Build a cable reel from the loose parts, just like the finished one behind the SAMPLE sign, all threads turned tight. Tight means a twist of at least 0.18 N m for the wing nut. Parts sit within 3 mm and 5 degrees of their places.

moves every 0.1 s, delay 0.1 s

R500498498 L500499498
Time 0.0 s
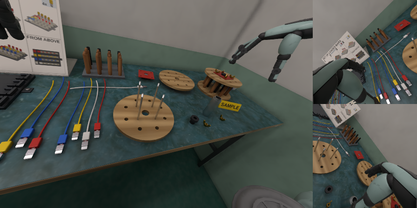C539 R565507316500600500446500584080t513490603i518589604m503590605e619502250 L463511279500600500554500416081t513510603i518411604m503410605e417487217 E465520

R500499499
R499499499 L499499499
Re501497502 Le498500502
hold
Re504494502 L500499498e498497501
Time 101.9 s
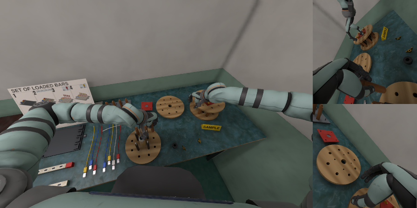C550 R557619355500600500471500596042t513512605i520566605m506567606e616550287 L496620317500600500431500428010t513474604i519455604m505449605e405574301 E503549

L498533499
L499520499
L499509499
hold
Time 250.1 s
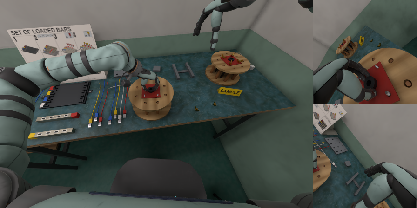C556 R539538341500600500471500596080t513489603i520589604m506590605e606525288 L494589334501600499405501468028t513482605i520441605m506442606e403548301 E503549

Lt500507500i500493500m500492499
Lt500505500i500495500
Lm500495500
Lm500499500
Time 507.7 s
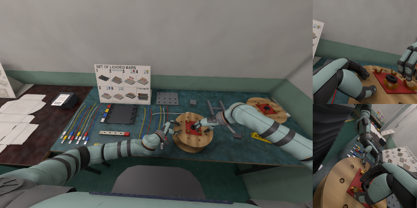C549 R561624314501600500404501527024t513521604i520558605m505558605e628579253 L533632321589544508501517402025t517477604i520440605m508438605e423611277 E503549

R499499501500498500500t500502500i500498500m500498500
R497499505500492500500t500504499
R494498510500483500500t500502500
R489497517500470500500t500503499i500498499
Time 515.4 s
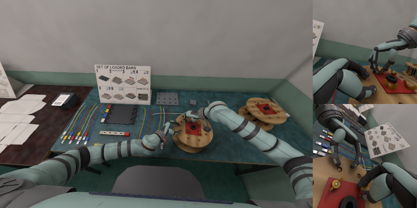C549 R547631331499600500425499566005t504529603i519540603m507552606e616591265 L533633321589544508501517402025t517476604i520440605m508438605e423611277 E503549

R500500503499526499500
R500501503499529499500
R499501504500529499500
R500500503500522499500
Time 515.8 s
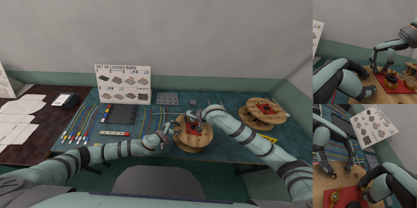C549 R547630331500600500451500587004t502529603i519540603m508552606e612596263 L533633321589544508501518402025t517476604i520440605m508438605e423611277 E503549

R501500503500515499500
R501501503500508499500
hold
hold
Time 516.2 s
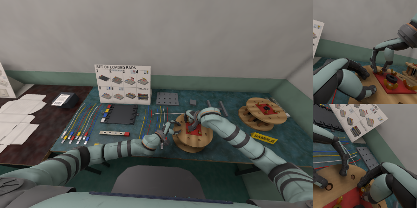C549 R546630332500600500472500596004t499529602i519540603m508552606e609600262 L533633321589544508501518402025t517476604i520440605m508438605e423611277 E503549

R501500502500500500500
hold
hold
hold
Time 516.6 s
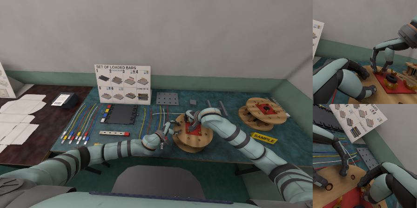C549 R546630332499600501471499596004t500529602i519540603m508551606e609600262 L533633321589544508501517402025t517476604i520440605m508438605e423611277 E503549

R501500502499497498500t513511499i500501501m498492497
R502500502499490498500t512505500i501506502m498497498
R503501502499480499500t511497502i501514503m498503499
R504501502499471499500t510493502i501516502m498506499
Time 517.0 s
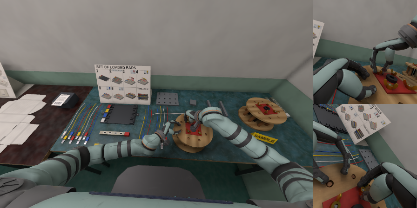C549 R546630332500600500460500592007t502528603i520543604m507552606e610599262 L533633321589544508501517402025t517476604i520440605m508438605e423611277 E503549

R504500502500465499500t511493501m499506499
R504500502500463500500t511493501m499506500e511480511
R504499502500466500500m499503500e505485512
R503498501500472500500t502499500m499500500
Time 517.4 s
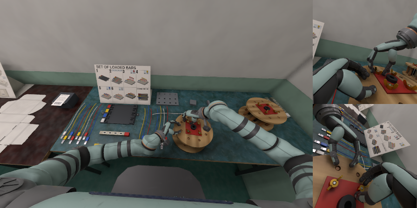C549 R548631332500600500420500560024t514521604i520557606m506558605e616590265 L533633321589544508501517402025t517477604i520440605m508438605e423611277 E503549

R501493501499482500500t498500500
R500489501499491500500
R500486500t498501500
R500486500
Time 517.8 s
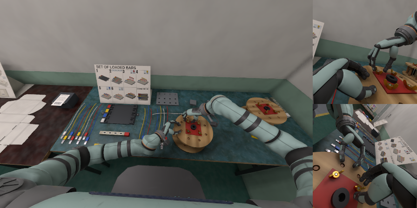C549 R548627332501600500408501540025t513520605i520557606m505558605e617585270 L533633321589544508501517402025t517477604i520440605m508438605e423611277 E503549

R501491501
hold
hold
hold
R500490500t500495500i500505500m500505500 L501498501t496506501i500498500m499500500
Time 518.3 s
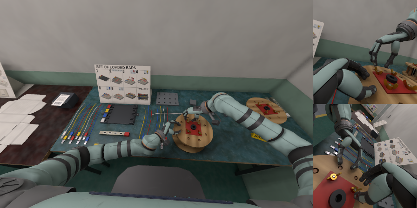C549 R548624332501600500408501540024t513521605i520557606m505558605e618583270 L533633321589544508501517402025t517477604i520440605m508438605e423611277 E503549

R500479501t500489500i500511500m500511500 L501486501t496512501i500493500m497495500
R502463501t500484500i500516500m500516500 L501466501t497517501i500487500m498488500e496487518
R506449500t500486500i500514500m500514500 L499450501499499502500t499516500i500486500m498486500e495481526
R521453502i500509499 L494450500498498508500e497477529
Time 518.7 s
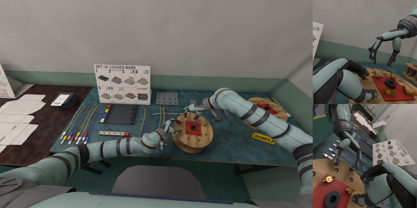C550 R548616331501600500408501540042t513512605i520567606m505567605e619578271 L533626321589545508501516401040t513486605i520434605m506434605e422608280 E503549

R538465506 L489460500497498515500m500495500
R552481509 L485475501497498523500i500499500
R561493511500500501500 L482488503496497530500e512477527
R565500512 L481494504494496533500e518478526
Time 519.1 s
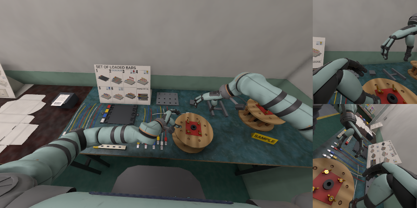C550 R564600334500600500408500540059t513504605i520575605m505576605e627566268 L528610322577564509501512401060t513497604i520424605m505424605e422599292 E503549

R562503512 L480496505494497534500e523480523
R548510509 L479496505495498534500e526482519
R531517506 L479497505495498534500e527483517
R515519502 L481498504495499530500
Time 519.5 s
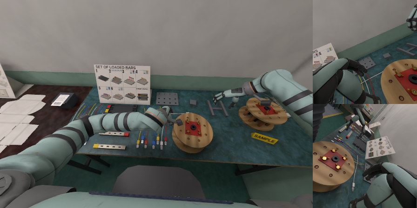C550 R589603340499600500408499540060t513503605i520576605m505576605e629564262 L518609323536593505501505400060t513497604i520425605m506424605e430590302 E503549

R504518499 L485500503496500524500
R499511499 L490504501497500515500
L495507500499499508500
hold
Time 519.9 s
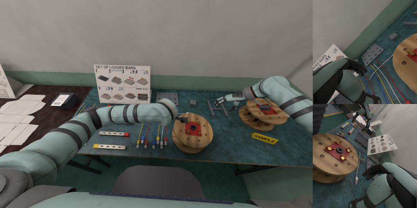C550 R594610340499600500408499540060t513503605i520576605m505576605e628568262 L511610325502600499500499400060t513497604i520425605m506424605e437585306 E503549

hold
L499499499
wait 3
R498498498
R497497498
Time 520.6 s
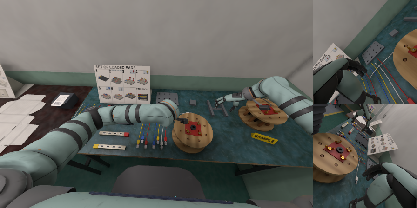C550 R594610341500600500408500540060t513503605i520576605m505576605e628568262 L511612325499600499501499400060t513497604i520425605m506424605e438585306 E503549

R497497498
hold
hold
hold
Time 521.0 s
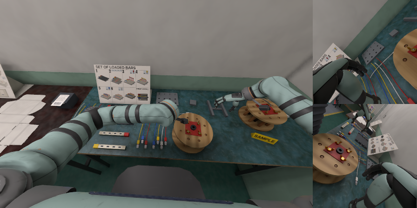C550 R593610340500600500408500540060t513503605i520576605m505576605e628568262 L511612325499600499501499400060t513497604i520425605m506424605e438585306 E503549

R499499499
hold
hold
hold
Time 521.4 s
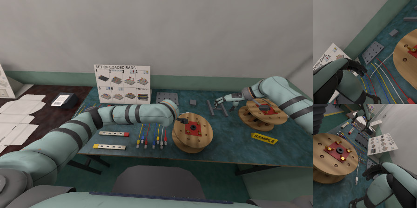C550 R593610340500600500408500540060t513503605i520576605m505576605e628568262 L511612325499600499501499400060t513497604i520425605m506424605e438585306 E503549

hold
hold
hold
hold
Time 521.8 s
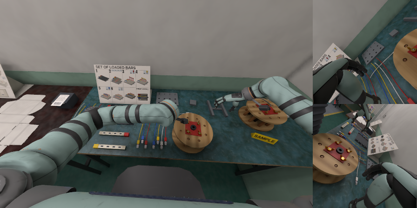C550 R593610340500600500408500540060t513503605i520576605m505576605e628568262 L511612325499600499501499400060t513497604i520425605m506424605e438585306 E503549

done
